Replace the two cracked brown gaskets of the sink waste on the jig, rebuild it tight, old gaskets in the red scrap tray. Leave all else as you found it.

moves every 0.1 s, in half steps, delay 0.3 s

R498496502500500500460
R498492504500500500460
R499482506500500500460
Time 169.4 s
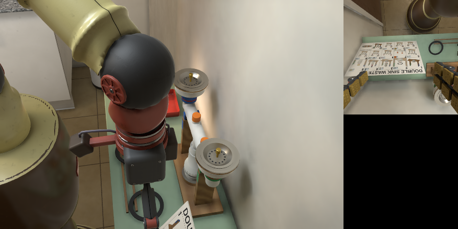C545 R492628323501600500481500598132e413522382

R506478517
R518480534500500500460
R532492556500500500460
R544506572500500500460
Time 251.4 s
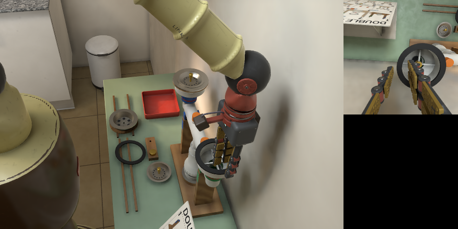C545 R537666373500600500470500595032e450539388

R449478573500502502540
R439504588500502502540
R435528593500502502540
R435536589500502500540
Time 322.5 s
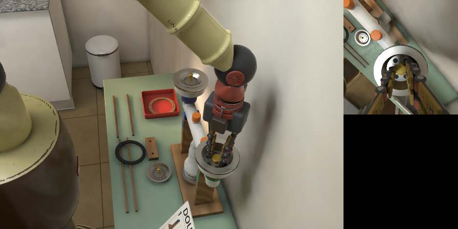C545 R533671384500600500589500454022e448539393

hold
hold
hold
hold
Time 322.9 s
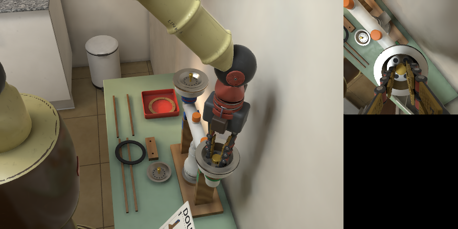C545 R533671384500600500589500454027e448539393

hold
R498486500
R498474500
R496452502
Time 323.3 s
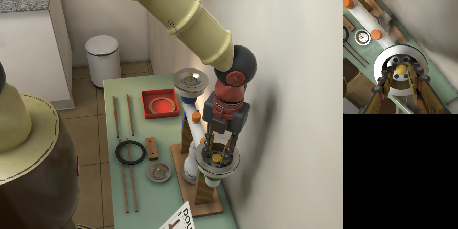C545 R533671384500600500589500454032e449539393

R489438505
R470436513500498500500
R447448522500494500500
R425470538500488500500
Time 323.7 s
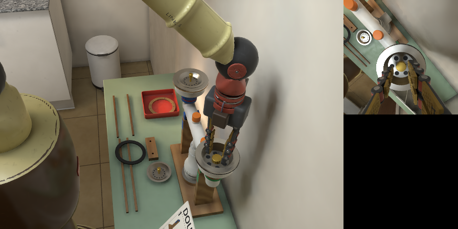C545 R533665384500600500589500454032e446537393

R414494548500486502500
R413526556500484502500
R425548556500484502500
R439568555502482502500
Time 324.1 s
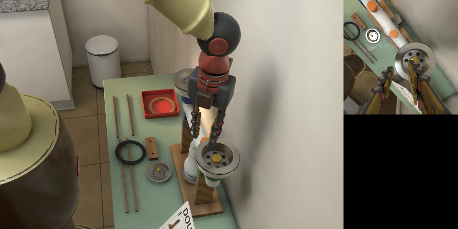C545 R522656390501600500591499459032e435530395

R452580551502484502500
R460588548502484500500
R465590544502486500500
R465592540502486500500e550532522
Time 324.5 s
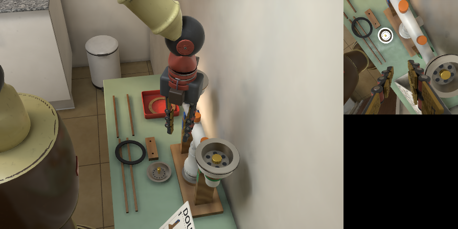C545 R508668401500600500595500470032e428529399

R467594538500486500500e556538523
R471596539500486498500e559544527
R473598539502486498500e561550529
R477596540502486498500
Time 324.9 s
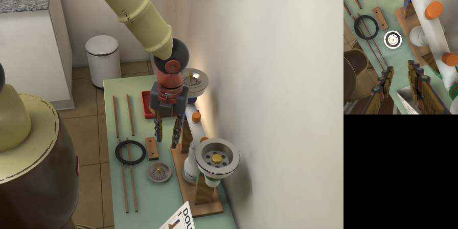C545 R502685409499600500598501479032e435535403

R483596538502486498500
R486598537502486498500
R490598531502490498500
R493590521500494498500
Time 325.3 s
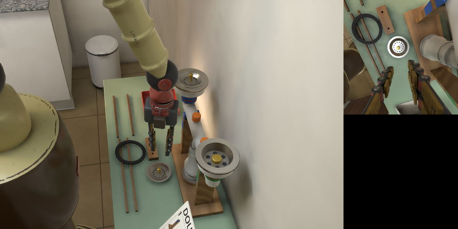C545 R496708419499600499600501490032e447544409

R497576512
R498552502502498498500
R498530498
R498512496
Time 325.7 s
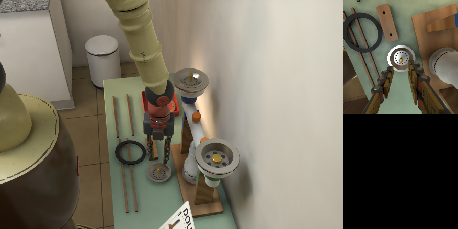C545 R495728425499600499600501497032e459558416

hold
hold
hold
hold
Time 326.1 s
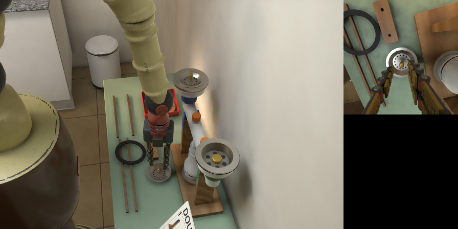C545 R494734425500600500600500497032e463565418

hold
R502498496
hold
hold
hold
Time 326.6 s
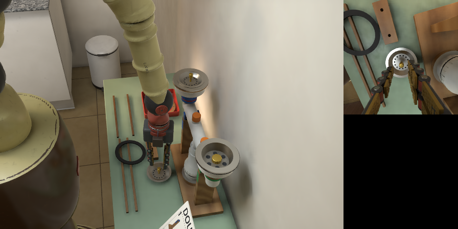C545 R494734425500600500600500497032e463565417

R498506500
R498516500
R498534500
R498542498
R496536498
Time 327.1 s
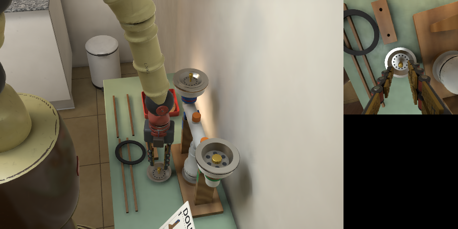C545 R495735425500600500600500497032e464566417

R498522498
R498508498
hold
hold
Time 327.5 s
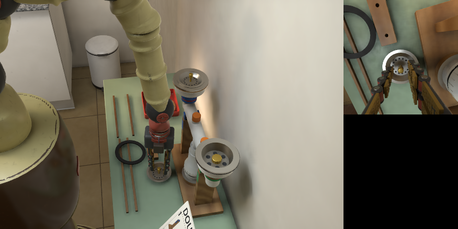C545 R495743426500600500600500497032e468572419

R498498498500500500468
R498498498
hold
hold
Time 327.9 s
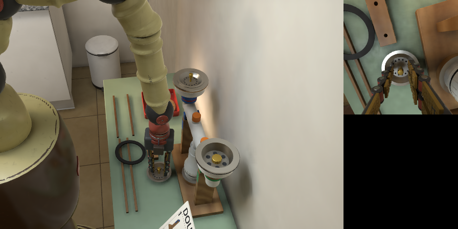C545 R495744426500600500600500497032e469574419

hold
hold
hold
hold
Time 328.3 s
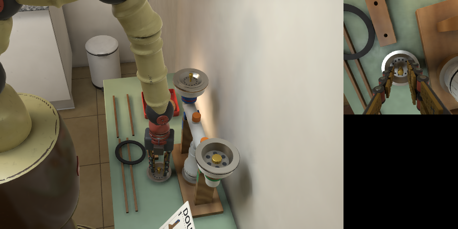C545 R495744426500600500600500497025e469574419

hold
hold
hold
hold
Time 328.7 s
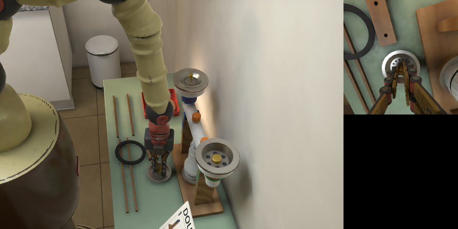C545 R495744426500600500600500497010e469574419

R498486498
R498470498
R498444496500498500500
R497422492500494500500
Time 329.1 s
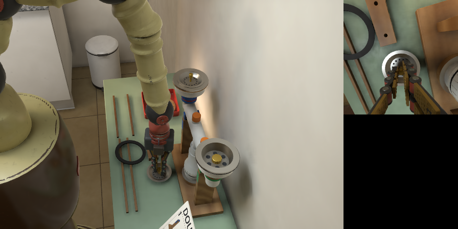C545 R495744426500600500600500497009e469574419

R500400484500484500500
R499390476500476502500
R501390470500468502500
R502394466500462502500
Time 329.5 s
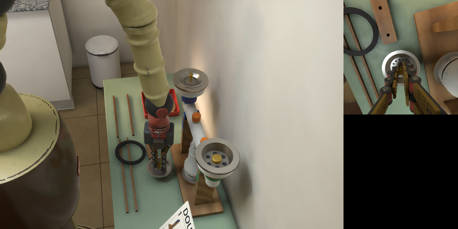C545 R495737425500600500600500498009e464565417

R504398466500460502500
R508398467500460502500
R510400467500460502500
R514400469500458502500
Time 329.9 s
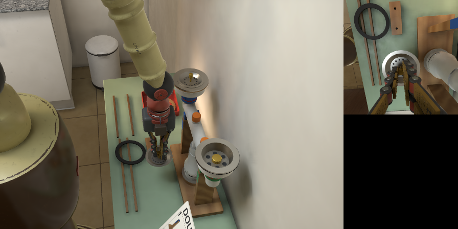C545 R495715421501600500599499516009e451548411

R516400470498458502500
R522400470498458500500
R526402469500460500500
R530406467500460502500
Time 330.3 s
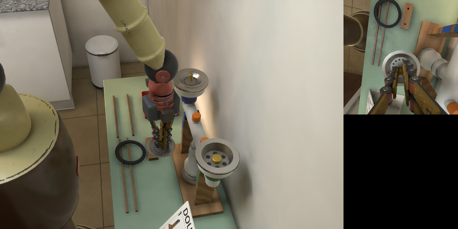C545 R497693413500600501588499547009e438537405

R536410466500460502500
R540414466500458502500
R547422463500458500500
R551432460498460500500
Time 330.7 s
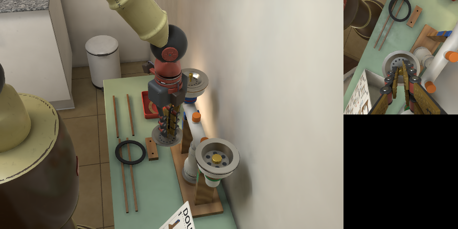C545 R502673408500600500571499570009e428529402

R558444454498460500500
R562456451500460500500
R569472446500460500500
R573488444500462500500
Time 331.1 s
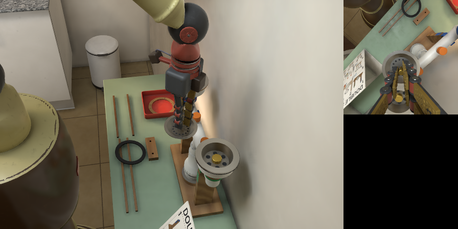C545 R510659401500600500551500586009e426527399

R567512447500468500500
R555532458498476498500
R531550475
R509556491498496496500
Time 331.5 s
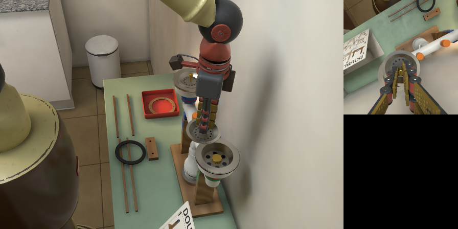C545 R526651390499600500522500598009e435529396

R496546500
R494530501500500498523
R496512502
hold
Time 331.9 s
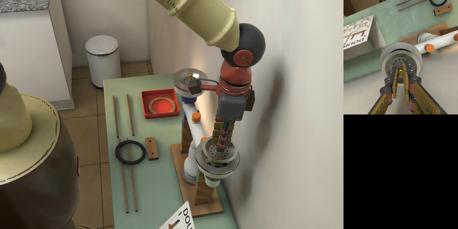C545 R534661384499600500511500599009e445535393

hold
hold
hold
hold
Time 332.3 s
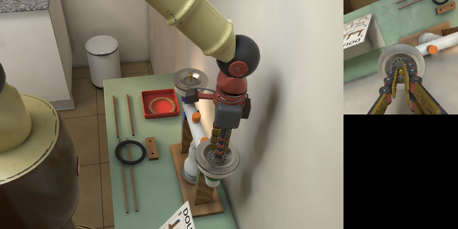C545 R534665384500600500511500599014e447537393

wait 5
R496496502
R496496504
hold
hold
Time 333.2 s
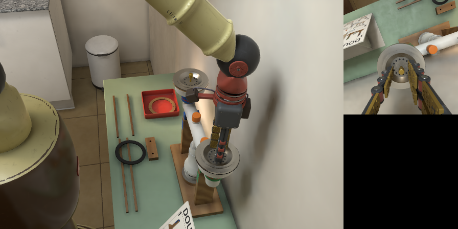C545 R534665384500600500511500599032e447537393

R496498500
R496496500
R496488500
R498474500
R498458502
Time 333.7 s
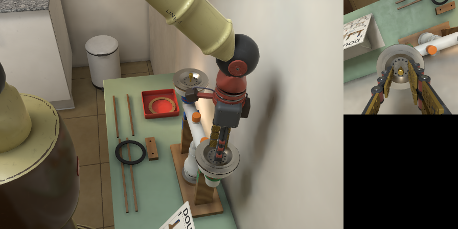C545 R533665384500600500511500599032e446536393

R497446510
R492448531
R486456555
R481470580
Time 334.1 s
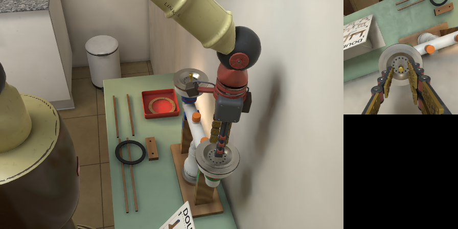C545 R533660384500600500511500599032e444535393

R478478598
R478484606
R478486606
R476486604
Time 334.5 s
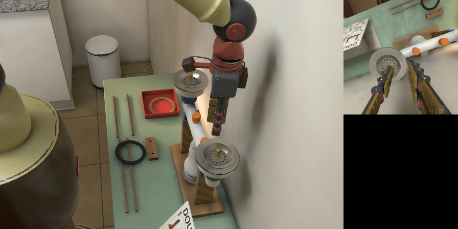C545 R531652397500600500511500599032e439531397

R476488602
R476488602
R478490604
R478490604
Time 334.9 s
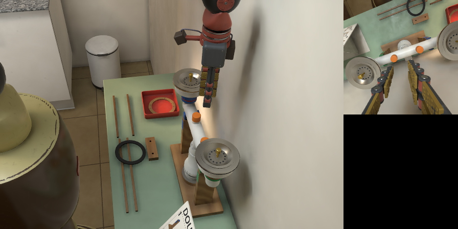C545 R526650419500600499511501599032e435529405

R478492602
R479496596
R480504586
R484518565
